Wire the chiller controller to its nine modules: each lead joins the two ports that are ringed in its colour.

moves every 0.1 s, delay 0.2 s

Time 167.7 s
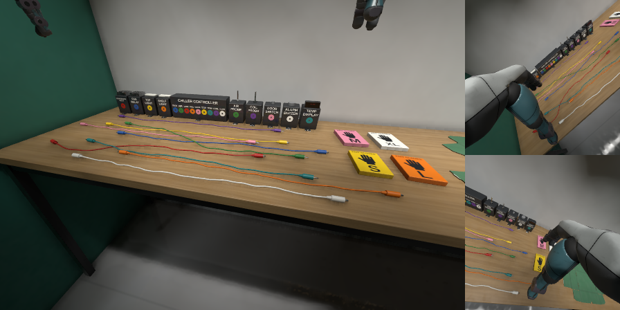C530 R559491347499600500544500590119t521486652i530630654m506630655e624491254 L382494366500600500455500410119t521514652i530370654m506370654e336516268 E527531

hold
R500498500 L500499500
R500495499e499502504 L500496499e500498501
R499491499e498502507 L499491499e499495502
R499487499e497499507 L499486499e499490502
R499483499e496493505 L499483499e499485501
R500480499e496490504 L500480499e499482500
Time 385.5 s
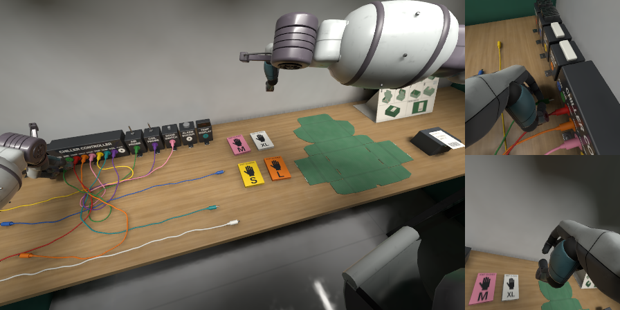C547 R535575400505594534513466593006t524540633i526578636m509554593e641534327 L326659373521586547588463530000t525457633i527429636m509444578e363586243 E473547

L498499507
L498500505
hold
hold
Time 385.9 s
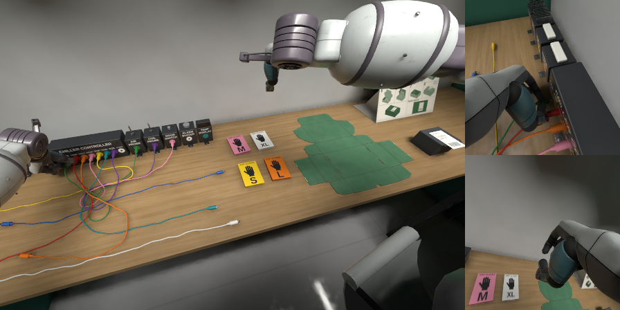C547 R535575400505594534513466593006t524540633i526578636m509554593e641534326 L325658376521586547588462529000t525457633i527429636m509444578e365586247 E473547

hold
L500500501t501492497i502508496m500501502
L500500502t501488494i502512493
L499500504t502487494m500500501
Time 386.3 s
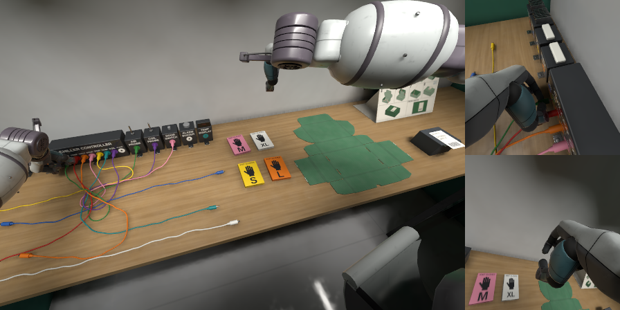C547 R535575400505594534513466593006t524540633i526578636m509554593e641534326 L325658377521586547588463529000t525456633i527429636m509445579e365586247 E473547

L499500504t502486493i503514492
Lt503483492i503516491
L500500502t504481490i504519489m500500499
Lt503479488i502522486
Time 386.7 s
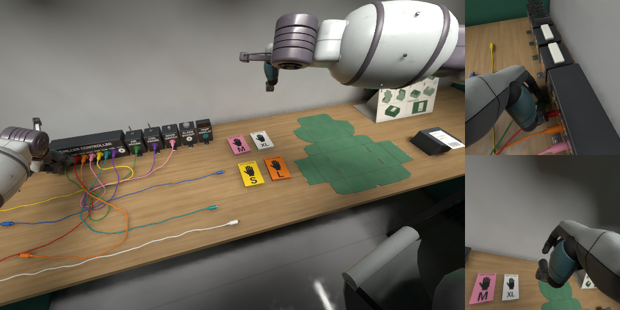C547 R535575400505594534513466593006t524540633i526578636m509554593e641534326 L324658377521586547588463529000t524456633i529429636m509444579e366586249 E473547

Lt504476486i501524484
Lt505474483i504526482
Lt505477486i504522485m500499499
L500500501t504481489i503519488m500499498
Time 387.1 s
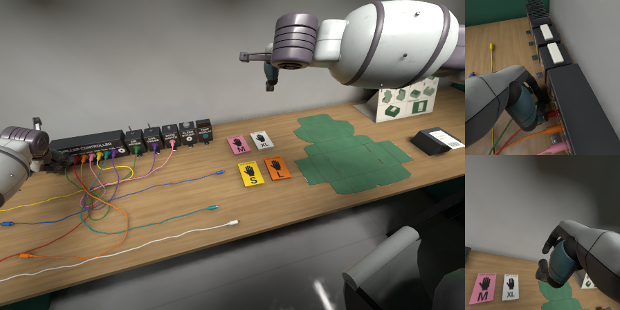C547 R535575400505594534513466593006t524540633i526578636m509554593e641534326 L324658378521586547588463529000t524455633i528429636m509444579e366586249 E473547

L498500504t504485492i503516491m500499497
L496501507t503486493i502514492m500500499
L496501509t504484491i503516490
L497501510t505481489i504519488m500501502
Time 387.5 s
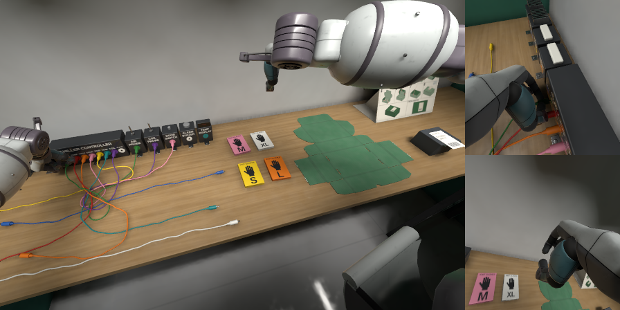C547 R535575400505594534513466593006t524540633i526578636m509554593e641534327 L324658379521586547588463529000t523456633i527430636m509443576e366586251 E473547

L496501510t506478488i504521487
L496500509t507476486i502523484
Lt508473484i505525482
L498501503
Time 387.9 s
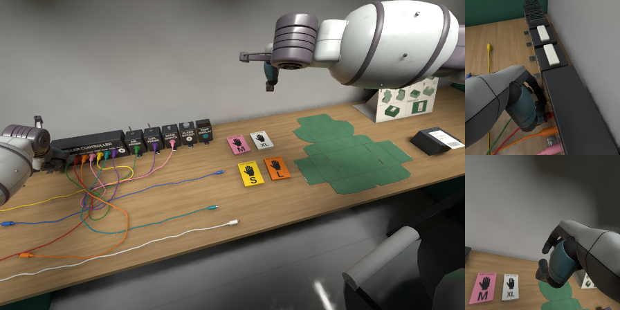C547 R535575400505594534513466593006t524540633i526578636m509554593e641534327 L323658381521586547588463529000t522456633i527430636m509444578e368585253 E473547

hold
hold
L499502498t508475485i506524484
L501502492t508476486i505522485e493498491
L502501487t507478487i505521486
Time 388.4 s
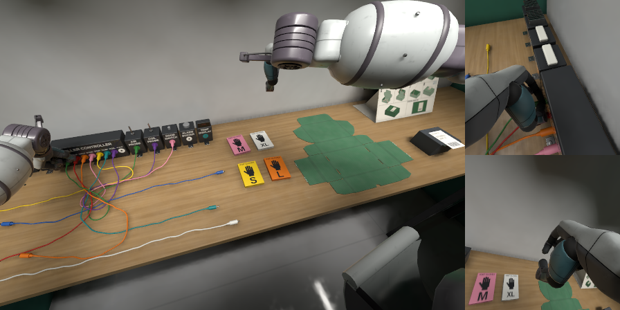C547 R535575400505594534513466593006t524540633i526578636m509554593e641534327 L323658381521585548588463529000t523456633i527430636m509444578e368585253 E473547

L503501482t505478488i504520487
L504500476t503479488i504519488
L506497472t498479488
L504493473t498480488
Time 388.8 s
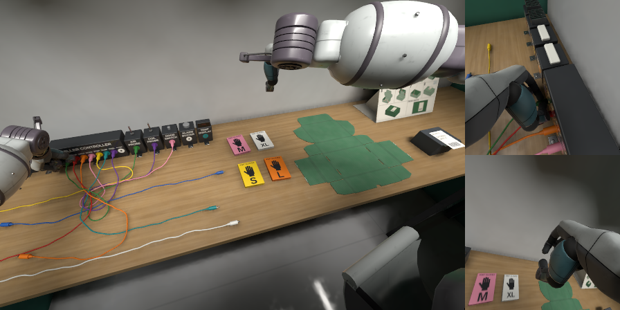C547 R535575399505594533513466593006t524540633i526578636m509554593e642534326 L324659377521586547588463529000t529456634i528430636m509444578e365585246 E473547

L504492480
L503496487
L502498493t499482490i503517489
L501498497t499486492i503514492m500499499
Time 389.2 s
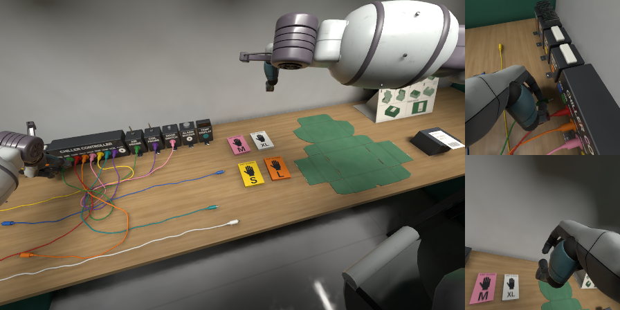C547 R535575400505594534513466593006t524540633i526578636m509554593e641534327 L326656369520586548588463529000t528456634i527430636m509444578e360586237 E473547

Lt498490494i501510494
Lt499492495i499509494
Lt501492496
Lt502491496m500501501
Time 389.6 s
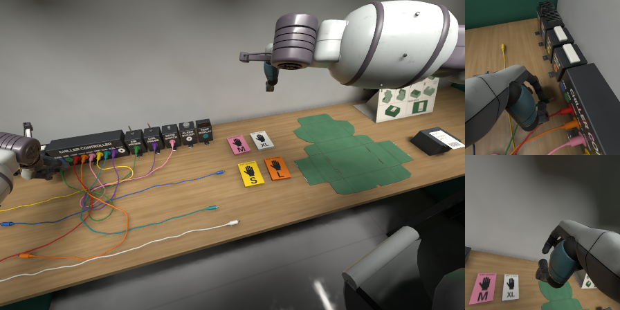C547 R535575400505594534513466593006t524540633i526578636m509554593e641534326 L327656367521586547588463529000t525456634i529430637m509443577e359585236 E473547

hold
hold
L497502496500503503500
L493504492500506506500
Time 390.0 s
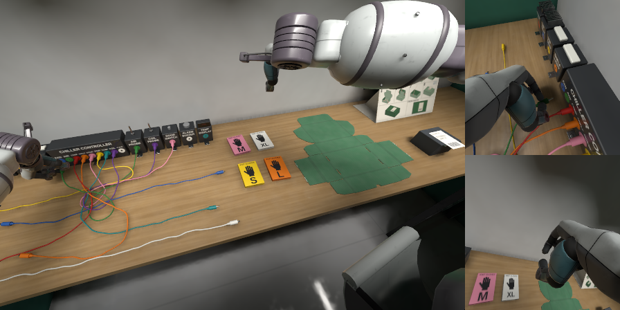C547 R535575400505594534513466593006t524540633i526578636m509554593e641534326 L327656367521586547588463529000t525457634i527430636m509444578e359585236 E473547

L488507486500509509500
L484508483500512511500e490497478
L482510481500513513500t502489495e490496475
L482509481500513513500
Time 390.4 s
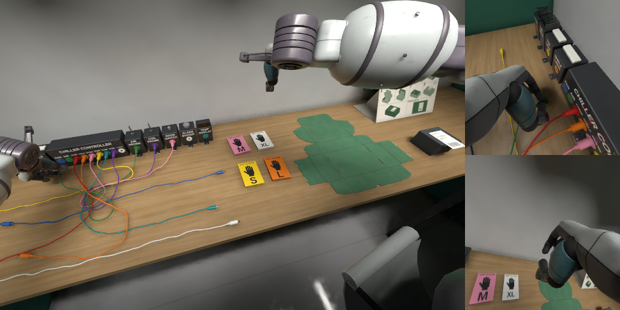C547 R535575400505594534513466593006t524540633i526578636m509554593e641534326 L323658363517588545594471521000t526457634i527430636m509444578e357585229 E473547

L483509482500513513500t502487494i502511494
L483511481500513513500t503485493i503513493
L486513484501511511500t503483491i503515491
L489512487501509508500t503482490i503516490
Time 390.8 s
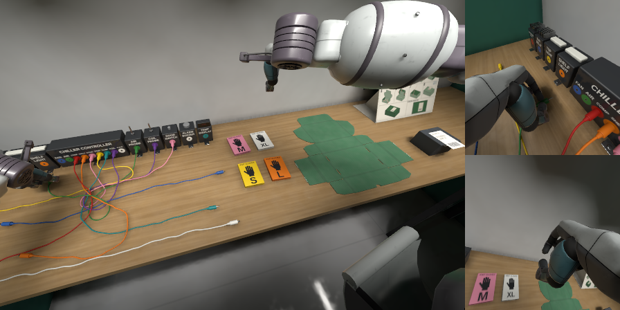C547 R535575400505594534513466593006t524540633i526578636m509554593e641534326 L316662355509590542599490502000t526457634i527430636m509444578e354585220 E473547

L494511492500505505500t503483491
L497508497500502502500t502487493i500513492m500499499
L500504501t502491496i499509495
Lt503490495i501510494
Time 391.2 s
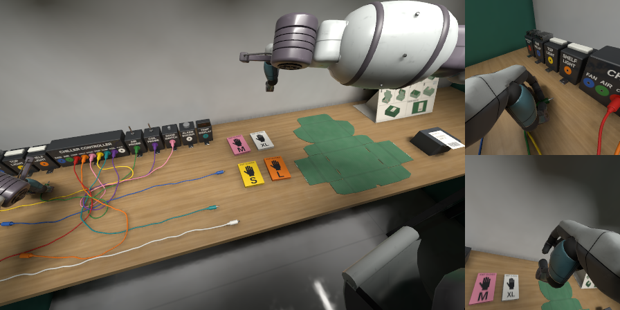C547 R535575400505594534513466593006t524540633i526578636m509554593e641534327 L311667351504591542600500491000t526456634i528430636m509444578e353586216 E473547

Lt502488494i502511494m500500501
Lt502486493i503513493m500501501
Lt501484492i503515491
Lt501486493i502513492
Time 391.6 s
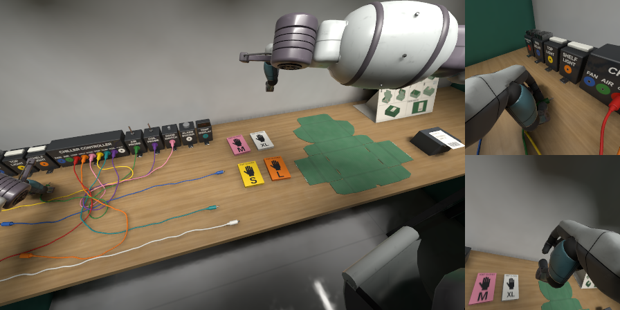C547 R535575400505594534513466593006t524540633i526578636m509554593e641534326 L311667351504591542600500491000t528456634i527430636m509443578e353586216 E473547

Lt501495498i500506497
Lt500501500i499500500m500499500
Li500499500
Lt500501500
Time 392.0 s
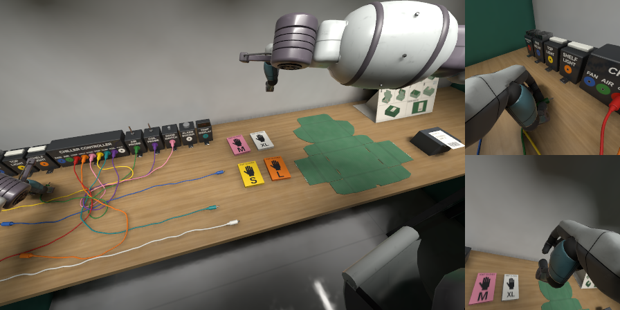C547 R535575400505594534513466593006t524540633i526578636m509554593e641534326 L311667351504591542600500491000t528457634i527430636m509444578e353586216 E473547

L500501500t500501500i500498500
Lt500503500i499497500
Lt499506500i499493500m500501503
Lt497505500m500502508
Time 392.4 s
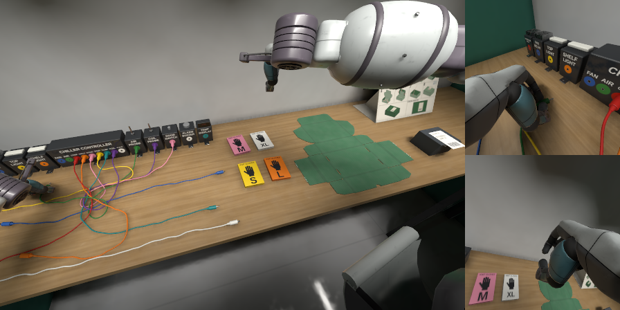C547 R535575400505594534513466593006t524540633i526578636m509554593e641534326 L311667351504591542600500491003t528458634i527427636m509443578e353586216 E473547

Lt497502500i500497500m500502509
Lt497499500m500501509
Lt499498500m500500507
hold
